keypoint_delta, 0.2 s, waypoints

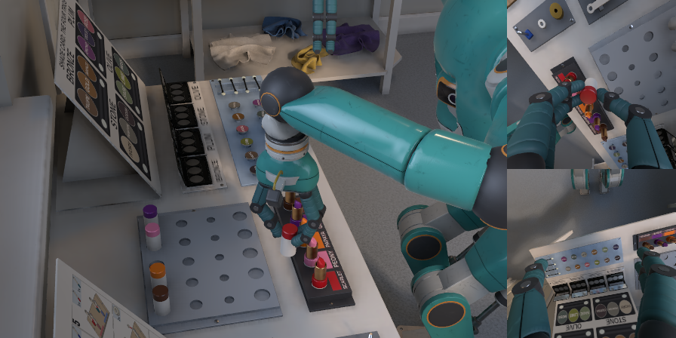R 126 560 1182, 0 100 0, 0 0 -100, 126, tips 0 -75 146, 12 74 147, -12 74 147. L 54 700 778, 3 100 -2, -94 4 33, 15, tips 0 15 145, 12 -18 147, -12 -17 146. Camera 816, 0 60 80, 100 0 0

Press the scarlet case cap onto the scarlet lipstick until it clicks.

R500500500500501500500501500 L536496494517499497489500507t500492497i500506498m500505499
